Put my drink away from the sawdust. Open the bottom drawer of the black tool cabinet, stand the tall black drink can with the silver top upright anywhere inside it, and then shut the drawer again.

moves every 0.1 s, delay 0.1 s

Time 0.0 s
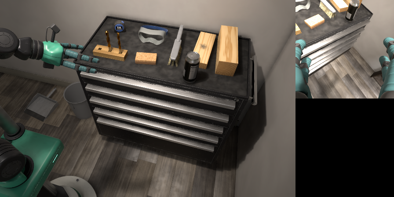C551 R447633402576554536556474421126t518426647i518574647m482574647r482426647e355600318

hold
R500502500
R500508500e500508500
R500516500e500517500
R500524500e500522500
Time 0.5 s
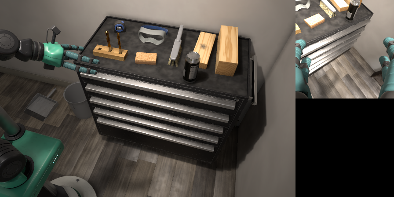C551 R447636402576554536556474421126t518426647i518574647m482574647r482426647e355603318

R500526500e500522500
R500525500e500522500
R500524500e500522500
R500522500e500522500
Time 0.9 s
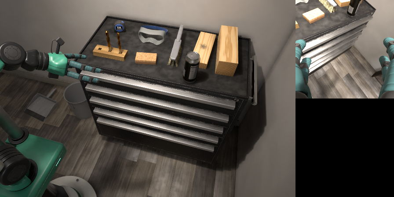C551 R447646402576554536556474421126t518426647i518574647m482574647r482426647e355610318

R500521500e500522500
R500520500e500522500
R500520500e500522500
R500516500e500522500
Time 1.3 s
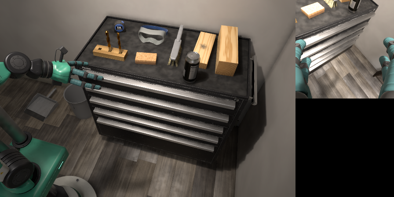C551 R447655402576554536556474421126t518426647i518574647m482574647r482426647e355619318

R500508500e500514500
hold
hold
hold
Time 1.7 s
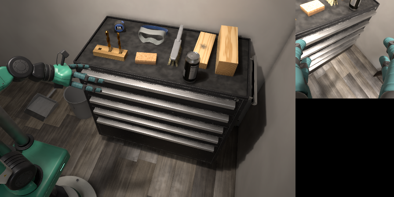C551 R447657402576554536556474421126t518426647i518574647m482574647r482426647e355625318

hold
hold
R504504502500500502500t500509500i500491500m500491500r500509500
R509510505500501504500t500512500i500488500m500488500r500512500
R517518509501502508500t500511500i500489500m500489500r500511500
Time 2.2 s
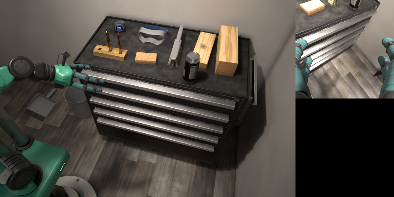C551 R449659403575556535556476421115t518434647i518565647m482565647r482435647e356624320

R523526512501502512500t500508499i500490499m500490499r500510499
R530534515502502515500t500506500i500489500m500489500r500511500
R533540515504502516500t500505500i500489500m500489500r500511500
R534543513506502516500t500506500i500488500m500488500r500512500
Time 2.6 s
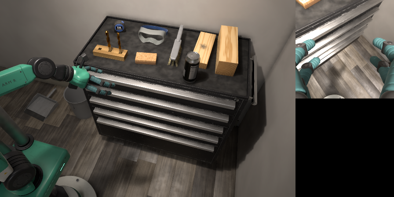C551 R458671408565567535557487419095t518443647i518554647m482554647r482446647e362623330

R533544511507502516500t500507500i500489500m500489500r500511500
R531545509508502516500t500508500i500489500m500489500r500511500
R529546507509503516500t500508500i500488500m500488500r500512500
R527547506509503515500t500509500i500488500m500488500r500512500
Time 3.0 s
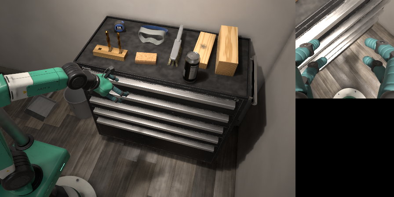C551 R472692413547578542554512417069t518453647i518538647m482538647r482462647e382624345

R526549505509503515500t500509500i500489500m500489500r500511500
R525551503509502514500t500511500i500495500m500495500r500505500
R524552502509502514500t500512500i500496500m500496500r500504500
R522552501509503514500t500501499i500497499m500497499r500503499
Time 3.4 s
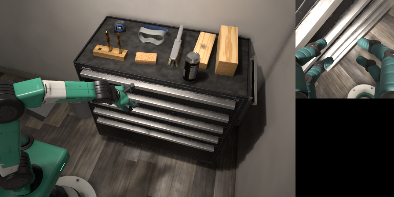C551 R482713414532580550547532418047t518467647i518529647m482529647r482471647e401630352

R520554500510503514500t500507498i500486496m500486496r500514496
R518555499510502513500t500505500i500499500m500499500r500501500
R517555499510502512500t500510498i500489497m500489497r500511497
R516556498510502511500t500502501i500506502m500506502r500494502
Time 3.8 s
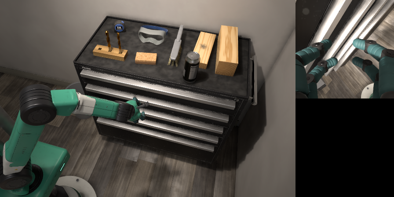C551 R489733415520578559537549421034t518472646i518522645m482522645r482478645e416638355

R515556497510502510500
R514556497511502510500
R513556498512503509500
R511557498512503509500i500501500m500501500r500499500
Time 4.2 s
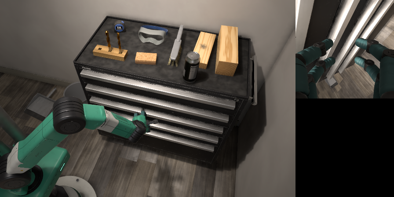C551 R495759414510570571524568430037t518473647i518527647m482527647r482473647e440659356

R509558498512504508500
R508557498513504507500
R507558498513505506500
R506558498513506505500
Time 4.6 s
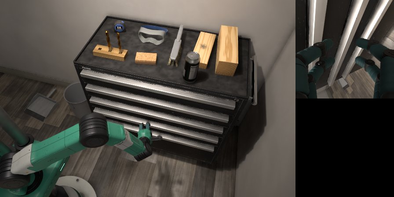C551 R498779414507558581514580441038t518473647i518527647m482527647r482473647e452676355

R504559500514507505500
R503559500514507504500
R502559501514508504500
R501557504514509503500
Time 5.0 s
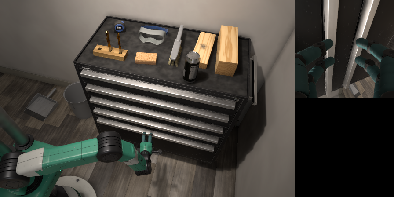C551 R500806414512540591502591459038t518473647i518527647m482527647r482473647e463712352

R501556506515510502500
R501549507514510501500
R500541508512509500500
R501527508508507500500
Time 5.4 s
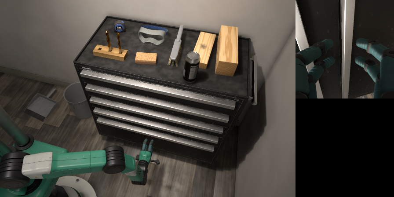C551 R501825416523524594496597476038t518473647i518527647m482527647r482473647e462735352

R500517506505505500500
R501507503
R500503501501501500500
hold
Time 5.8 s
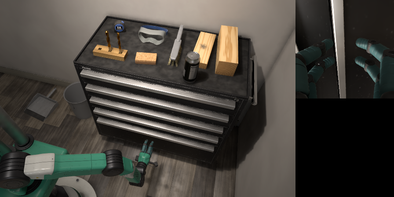C551 R501831418528518594495598483038t518473647i518527647m482527647r482473647e459748354

hold
R501499504
R503499510
R505499518
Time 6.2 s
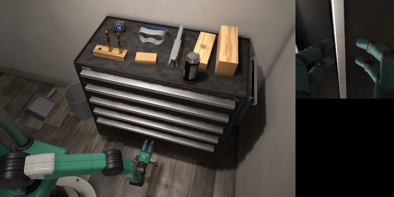C551 R502831419528517594495598483038t518473647i518527647m482527647r482473647e459749354

R506499523
R508499526
R508500528t500505500i500495500m500495500r500505500
R507500524
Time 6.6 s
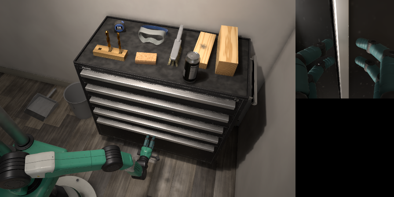C551 R505830429528517594495598483037t518474647i518527647m482527647r482473647e457750360

R506500518t500505500i500495500m500495500r500505500
R504500512t500505500i500495500m500495500r500505500
R502500508t500505500i500495500m500495500r500505500
Rt500505500i500495500m500495500r500505500
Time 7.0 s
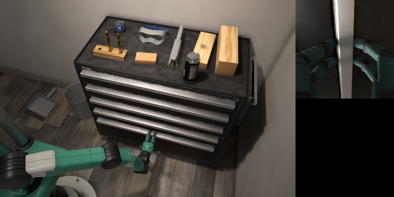C551 R507830436528518594495598483024t518481647i518520647m482520647r482480647e454753365

Rt500502500i500495500m500495500r500505500
Rt500499500i500494500m500494500r500506500
Rt500506498i500492497m500492497r500508497
Rt500518492i500478489m500478489r500523489
Rt500527486i500466479m500466479r500536478
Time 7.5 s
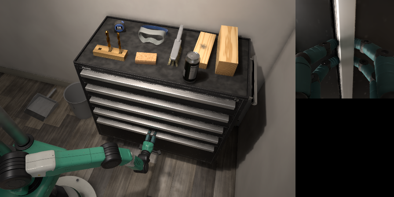C551 R507830437528517594495598483016t518484646i518515647m482515647r482484647e454753366

Rt500528485i500463477m500463477r500539476
Rt500524487r500534479
Rt500521490r500531483
hold
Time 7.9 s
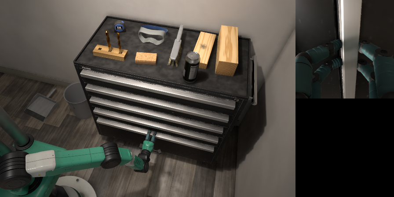C551 R507829438528514595496599486005t518490643i518511644m482511644r482490643e453755366

hold
R499504494
R498504492
R496504487
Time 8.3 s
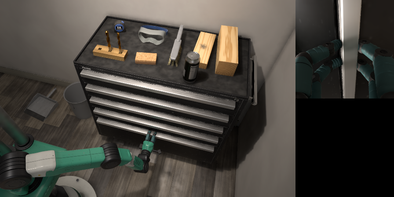C551 R507829438528514595497599487005t518490644i518511644m482511644r482490643e453755366

R494504480
R491504470t500522488r500532480
R489504462
R486504454
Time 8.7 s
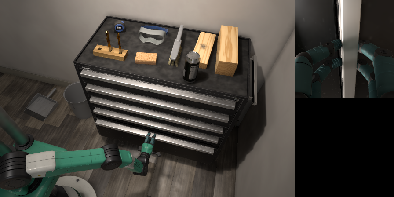C551 R505829431529513595497599487005t518490643i518511644m482511644r482490643e456752360

R485504450
R484504445
R483504445
R483504444
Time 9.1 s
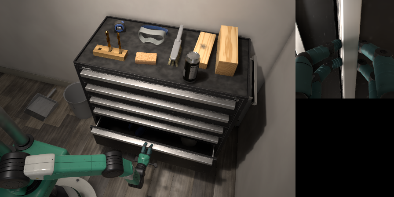C551 R499829411529514595497599487005t518490643i518511644m482510644r482490643e460748347

R483504445
R483505445
R483505444
R483504445
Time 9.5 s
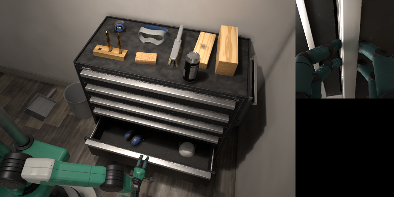C551 R493829390529513595497599487005t518490643i518511644m482510644r482490643e461746328

R484504448
R486504456
R488504464
R492505475
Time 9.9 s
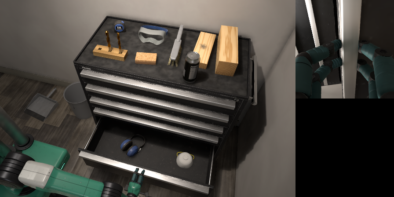C551 R487829371529513595497599487004t518490643i518511644m482510644r482490643e459746312

R494505483t500516492i500474486m500475486r500524487
Rt500506498i500490497m500491497r500509497
R498506496t500499500i500501500m500501500r500499500
Rt500498500i500503500m500503500r500498500
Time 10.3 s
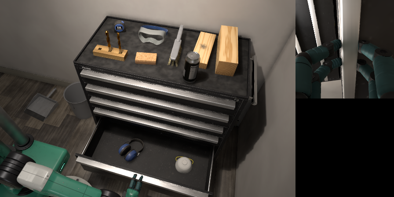C551 R486829365529514595496599487007t518488644i518511645m482511645r482488643e458746309

R499505499t500497500i500504500m500504500r500498500
Rt500489501i500514501m500515501r500490502
Rt500486501i500516501m500517501r500487502
Rt500486501i500511501m500511501r500487502
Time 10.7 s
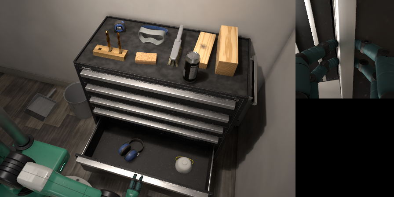C551 R485831365528516594495599484021t518481645i518517645m482517645r482481645e458745308

R500500499t500496501r500494501
R499500495t500502501r500500501
R497500489r500502500
R494500482
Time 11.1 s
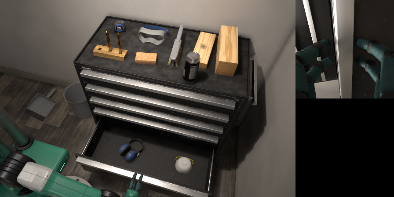C551 R485831364528517594495598483041t518471646i518528646m482528646r482470647e458745308

R492500476
R494500479
R496500485
R498500493
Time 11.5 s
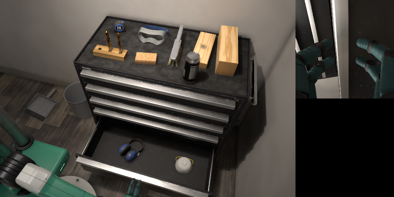C551 R482831355528517594495598483040t518472647i518528646m482528646r482472647e455745300

R499500497
hold
hold
hold
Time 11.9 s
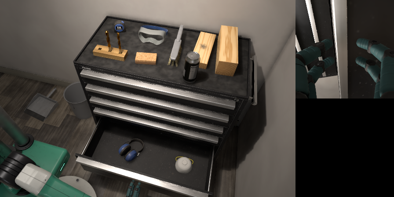C551 R482831354528517594495598483040t518472647i518528646m482528646r482472647e455745299

R500499500
R500496500e500496500
R500490500e500491500
R500484500e500485501
R500480500e500480500
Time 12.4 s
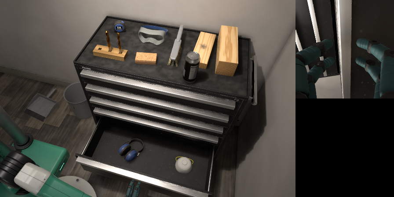C551 R482828354528517594495598483040t518472647i518528646m482528646r482472647e455743299

R500476500e501476500
R500475500e501475500
R500475500e501475500
R500477501e500478500
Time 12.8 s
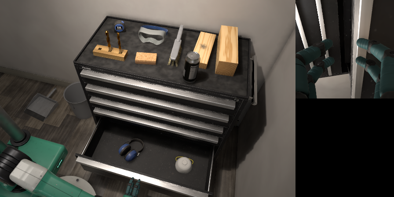C551 R482818354528517594495598483040t518472647i518528646m482528646r482472647e455733299

R500479501e500479500
R500480500e500481500
R500481500e500481500
R500481500e500481500
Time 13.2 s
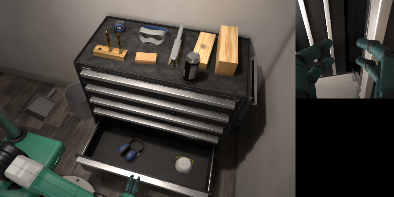C551 R482809354528517594495598483040t518472647i518528646m482528646r482472647e455724299

R500481500e500482500
R500481500e499481500
R500479500e499480500
R500477500e500477500
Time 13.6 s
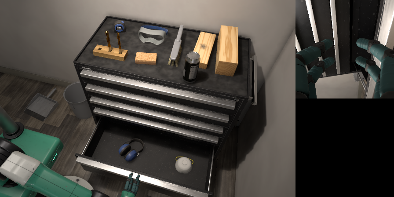C551 R482800354528517594495598483040t518472647i518528646m482528646r482472647e455714299

R500478500e500478500
R500479500e500479500
R500479500e500480500
R500478500e500478500
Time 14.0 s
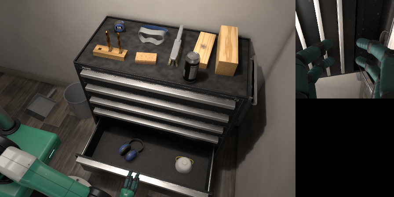C551 R482791354528517594495598483040t518472647i518528646m482528646r482472647e455705299

R500478500e500478500
R500478500e500479500
R500479500e500479500
R500480500e500480500
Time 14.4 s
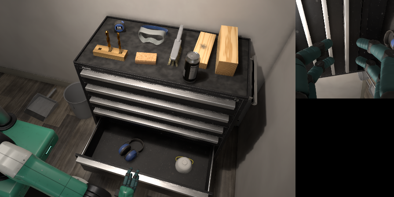C551 R482782354528517594495598483040t518472647i518528646m482528646r482472647e455698299

R500483500e499483500
R500487500e498488501
R500493500
hold
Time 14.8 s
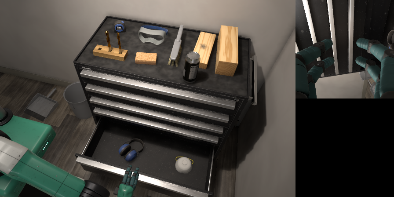C551 R482776354528517594495598483040t518472647i518528646m482528646r482472647e455691299

hold
R500499500
hold
hold
R502494501499499500500t500494500i500506500m500506500r500494500
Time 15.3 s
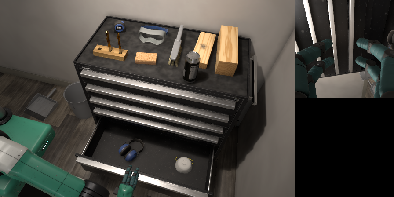C551 R482776354528517594495598483040t518472647i518528646m482528646r482472647e455690299

R504486503497497499500t500482500i500518500m500518500r500482500
R510475508493494499500t500478500i500522500m500522500r500478500
R515466512490492499500
R522458517488491498500m500508500
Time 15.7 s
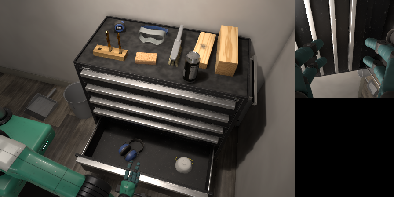C551 R486767357522525594498597475081t518451647i518548647m482548646r482452647e459677303

R525454522487490497500
R527452526487491496500
R527454527487492496500
R527454529487493495500
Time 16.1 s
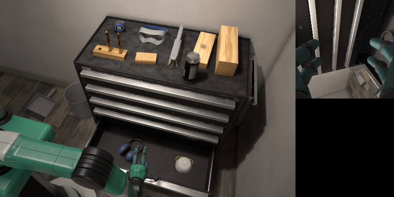C551 R495751365513540591505591459086t518449647i518551646m482551647r482449647e462658312

R527454530487494495500
R526454531487495494500
R524455531487495494500
R523455532487496493500
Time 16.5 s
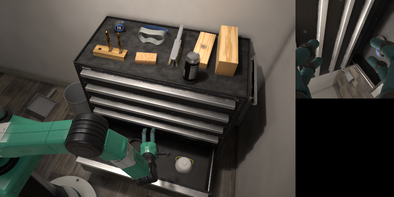C551 R506730379509558581518579442086t518449647i518551646m482551647r482449647e459631330

R522455532487497492500
R521455532487498491500
R520453533487498491500
R518454535488498490500
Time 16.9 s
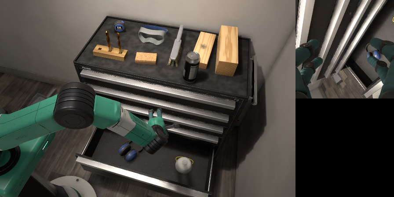C551 R515712392513571569529564429086t518449647i518551646m482551647r482449647e452616343

R517454535489498489500
R516455534489499488500
R515454535489500487500
R514454535489500486500
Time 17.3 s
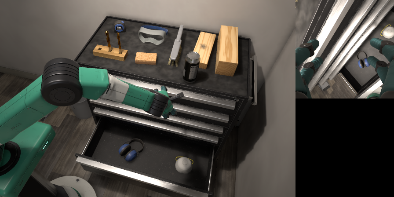C551 R522695405523577559538549422086t518449647i518551646m482551647r482449647e445609352

R514454535490500485500
R515454534490500484500
R515456533491500484500
R516456532492501482500
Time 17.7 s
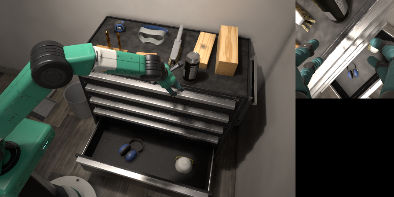C551 R528676419540578548547527416086t518449647i518551646m482551647r482449647e438602362

R517458530493501482500
R516462526494501483500
R515469521495501485500
R512478515497501489500
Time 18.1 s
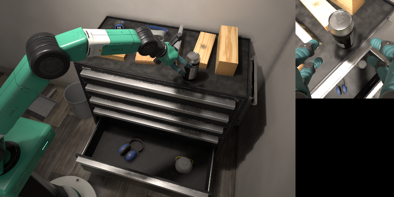C551 R535659430559571540550507414086t518449647i518551646m482551647r482449647e433602370

R508486510498501493500
R504494504499500496500
R501498501
hold
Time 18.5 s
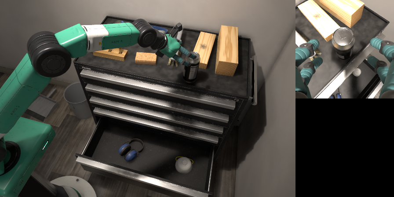C551 R538654434565566538550500413086t518449647i518551646m482551647r482449647e433603373

hold
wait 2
R502504501
R505510504
R511520507
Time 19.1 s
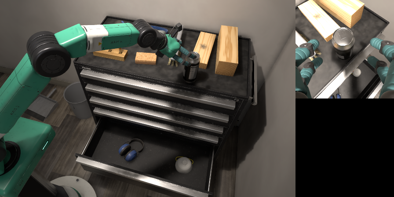C551 R539654434565566538550500413086t518449647i518551646m482551647r482449647e433603373

R515527510
R518533512
R518534513t500507500i500494500m500495500r500505500
R516530511
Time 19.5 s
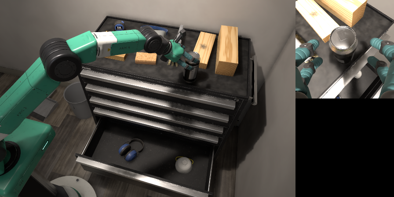C551 R544665438565566538550500413086t518449647i518551646m482551647r482449647e439613377

R513523509t500505500m500495500r500505500
R508514505t500501500i500495500m500495500r500505500
R504508503i500495500m500495500r500505500
Rt500501500i500495500m500495500r500505500
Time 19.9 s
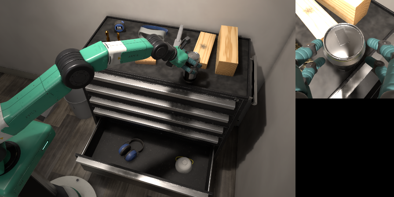C551 R550675442565566538550500413072t518455647i518544646m482544647r482456647e444625380

Rt500504500i500495500m500495500r500505500
Rt500505500i500495500m500495500r500505500
R500500500t500505500i500495500m500495500r500505500
Rt500505500i500495500m500495500r500505500
